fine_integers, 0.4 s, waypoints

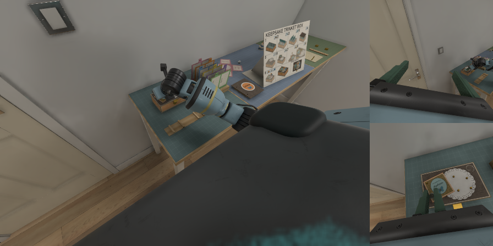R 649 -234 95, 67 1 -74, 2 -100 0, 13. L 338 432 551, 87 -48 -7, -47 -79 -39, 110. Base. Head -34 53. Camera 161 -42 534, 50 -34 -80, -56 -83 0
64888,-23386,9536,-29313,-286,-11221,1282,33806,43234,55095,20170,-9831,20968,11000,0,0,0,-5994,9204

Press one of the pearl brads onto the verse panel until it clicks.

64844,-23485,9070,-29309,-332,-11214,24,33821,43247,55079,20168,-9828,20966,11000,2,11,-1,-5977,9198
